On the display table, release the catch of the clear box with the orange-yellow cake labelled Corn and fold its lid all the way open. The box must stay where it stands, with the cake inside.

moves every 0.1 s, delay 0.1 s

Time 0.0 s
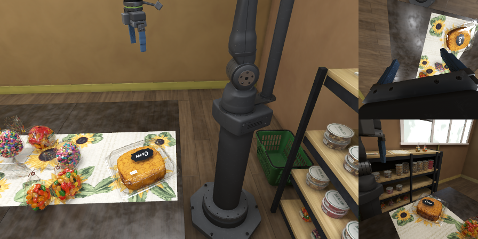C535 R460572479500600500545500410110

hold
R501509492499503504500
R502524479498508509500
R503533471497511513500
R503535470497512514500
R505534471496512514500
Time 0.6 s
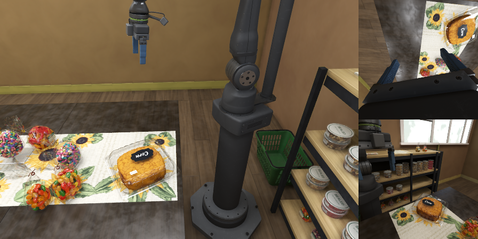C535 R461583470486599498533503406110

R505534472494512514500
R505533475493511514500
R506535475493511514500
R506534477492510514500
R506533479491510513500
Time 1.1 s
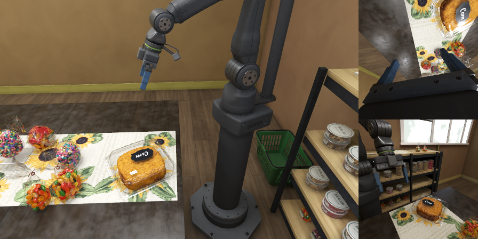C535 R464601456461592493512498401110

R506533481489509513500
R506532483488507512500
R506526486487505510500
R505519489488503507500
R503514493490501505500
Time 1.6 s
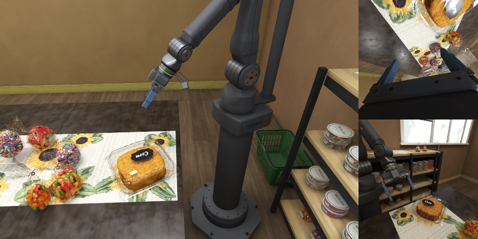C535 R467617447442579482501478402110

R502513494491501504500
R504515492488500503500
R506516491484500502500
R506514492482498500500
R506510493481497499500
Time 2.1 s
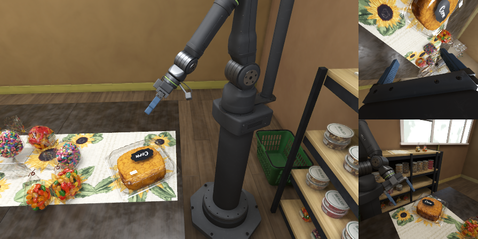C535 R469625443437569464502456410110

R505507494481496497500
R505505496482496496500
R504503497483496495500
R503501498483495494500
R502500499483494493500
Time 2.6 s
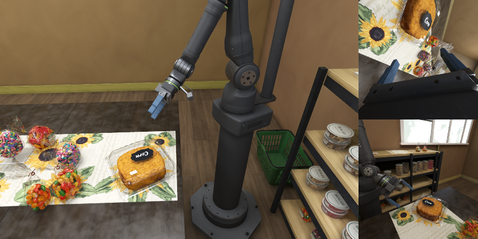C535 R472628441446557439503428430110

R502499500484494493500
R502500501484494492500
R503500502485493492500
R503501503485493491500
R504501504486493491500
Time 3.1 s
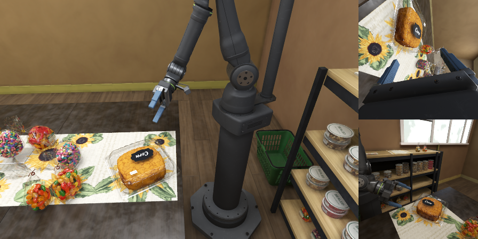C535 R474627441462543418498411454110

R503501504489494493500
R503501504492495495500
R501500502495497497500
R500500501497499498500
R500500500
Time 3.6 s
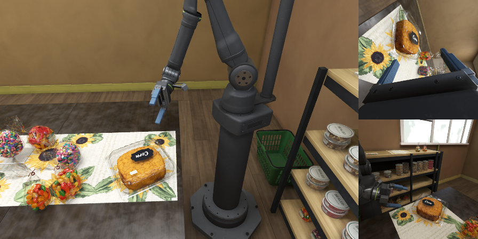C535 R475628443473533409491406468110

hold
hold
R501509501498500501500
R501518502494500502500
R500522501492500503500
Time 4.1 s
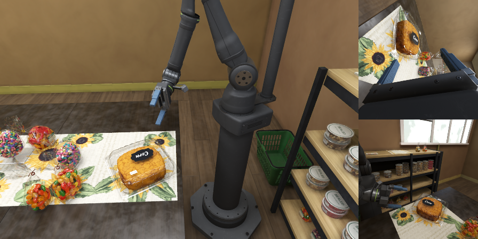C535 R475630443473530408491405471110

R499521499491500503500
R497517493492500502500
R496512487494500502500
R496507487
R498502491499500500500
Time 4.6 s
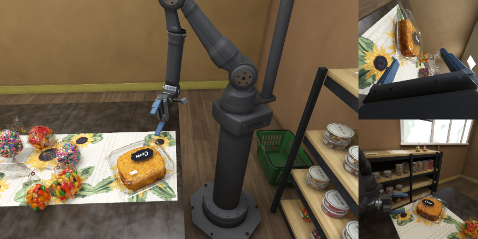C535 R474639440472516405496401485110

R499500494
R499502497
R500507500
R500514501
R500518500
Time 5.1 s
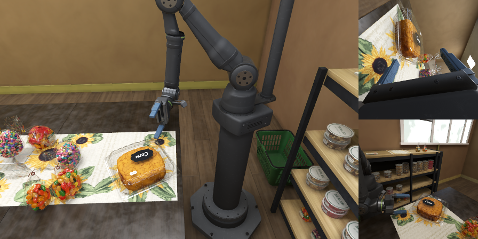C535 R474641438472516405495401485110

R499518499
R498518499
R498516501
R499511501
hold
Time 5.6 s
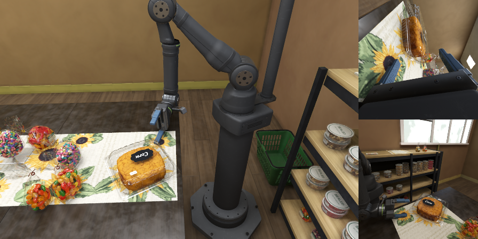C535 R473649438473514405496401486103

hold
R499509500
hold
hold
hold
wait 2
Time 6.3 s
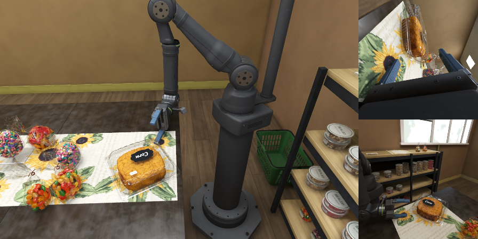C535 R473649438472514405496401486103

hold
hold
hold
hold
hold
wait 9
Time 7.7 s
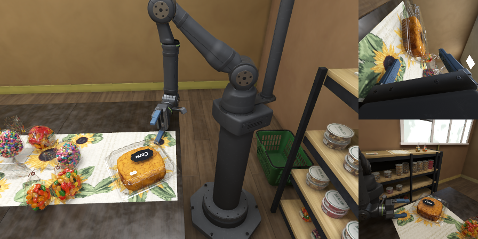C535 R473649438472514405496401486103

hold
hold
hold
hold
hold
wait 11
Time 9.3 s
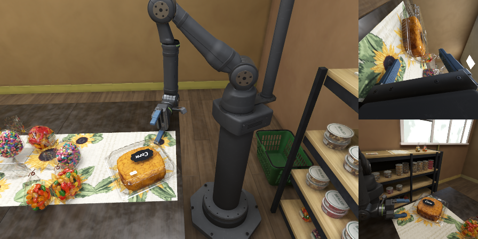C535 R473649438472514405496401486103

hold
hold
hold
hold
hold
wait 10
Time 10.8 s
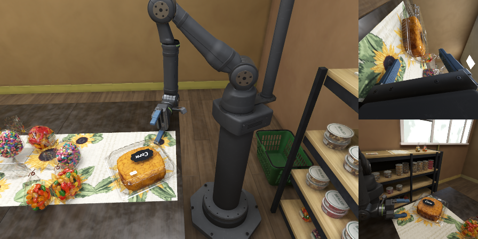C535 R473649438472514405496401486103

hold
hold
hold
hold
hold
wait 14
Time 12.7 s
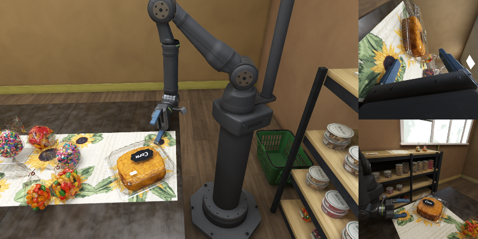C535 R473649438472514405496401486103

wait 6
R501477496
R504445491
R507426488
R506425489
R512432479502499508500
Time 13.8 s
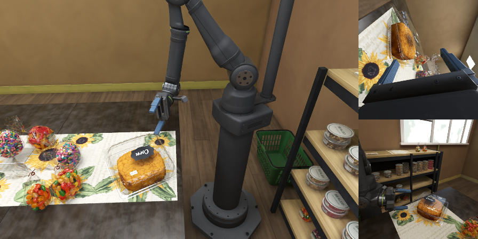C535 R474630435472516405495401485110

R521447461507499521500
R521468461508499522500
R513485479504499513500
R502497495501500504500
hold
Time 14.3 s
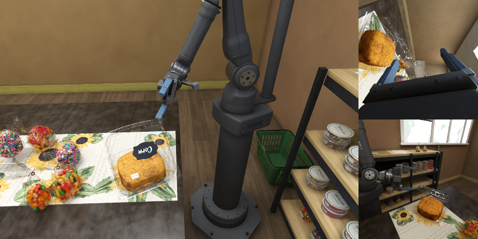C535 R483606421469517406520405476110

hold
R504499488503501506460
R508497477506503513460
R511501471508504517460
R510505472508505516500
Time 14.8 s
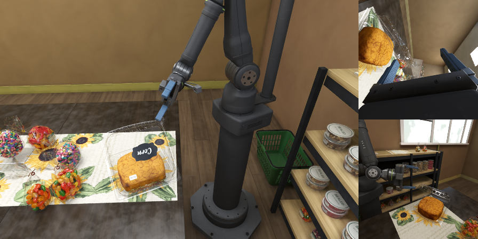C535 R484605416466518408528408471110

R512500470509504516460
R513492471509503516460
R514488469509503516474
R514490470509503515500
R515491469510502515500
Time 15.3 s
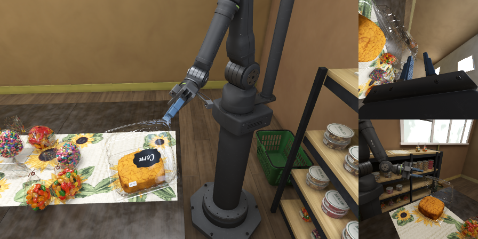C535 R491604401453520414551426455027

R514493470510502515500
R514496471510502515500
R514499470511502515500
R513501471511502515500
R514503470512502515500
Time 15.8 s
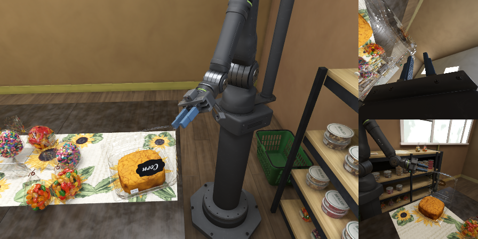C535 R499601384444521420566453442027

R513506472512502514500
R513507472511502514500
R514510472512502514500
R514512473513502514500
R513514473513502513500
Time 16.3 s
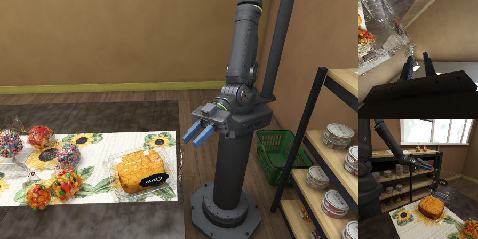C535 R507604369435521427572485432027

R513516473514501512500
R512518474515501511500
R513521474516501510500
R512524476516500508500
R511526477517500507500
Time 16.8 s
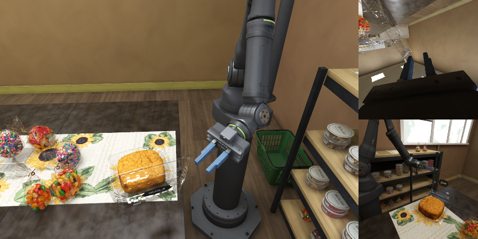C535 R514613355428524435570520431027

R510528478517499506500
R510529479518498505500
R509532481518497505500
R507532485517496505500
R506534486517495505500
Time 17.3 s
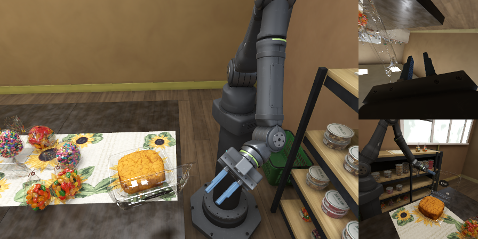C535 R519629343426535442567548444027

R505534488517494505500
R504535491516493506500
R503533494514493507517
R502526496511494506500
R501517498508496504500
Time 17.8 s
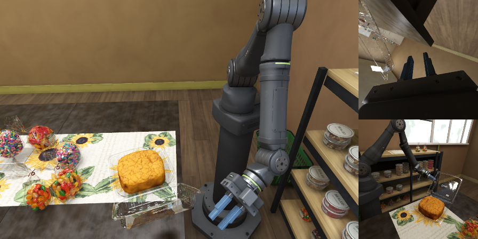C535 R522647338428543446565569469027

R500508499504498502500
R500503500501499501500
hold
hold
hold
